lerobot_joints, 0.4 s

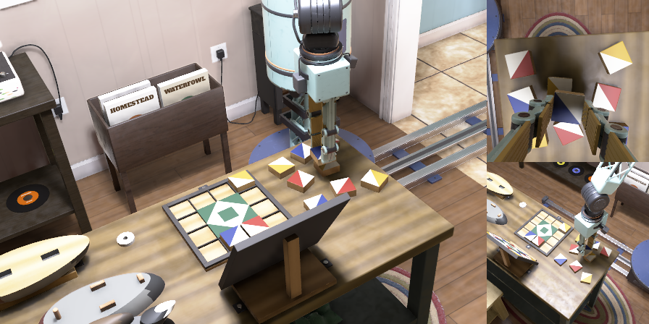R joints 33 43 113 1 24 -113, 624 -381 89, 0 1 -100, 98 -19 -1, 47. Torso joints 146. Camera 1565 -1041 944, -71 34 -61, 49 87 -9
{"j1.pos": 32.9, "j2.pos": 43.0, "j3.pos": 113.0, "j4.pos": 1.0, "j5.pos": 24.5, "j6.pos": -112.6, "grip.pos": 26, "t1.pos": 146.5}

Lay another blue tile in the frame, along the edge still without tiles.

{"j1.pos": 38.5, "j2.pos": 45.0, "j3.pos": 107.0, "j4.pos": 0.1, "j5.pos": 28.1, "j6.pos": -98.9, "grip.pos": 23, "t1.pos": 146.5}
